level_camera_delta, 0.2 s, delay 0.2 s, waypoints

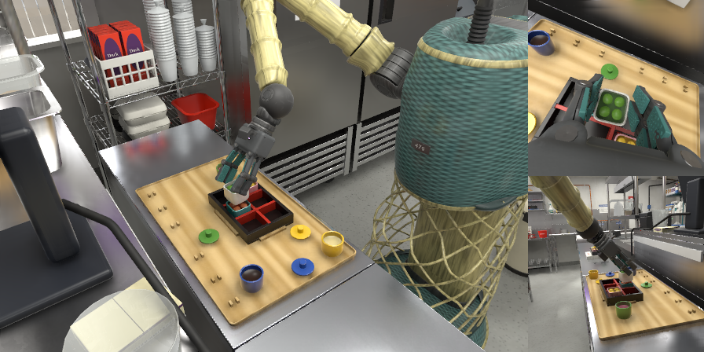R -101 619 863, -50 75 -43, -65 0 76, 52. Base. Camera 739, -2 57 82, 100 4 0

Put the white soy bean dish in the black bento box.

R580505480500507500494 B500500500
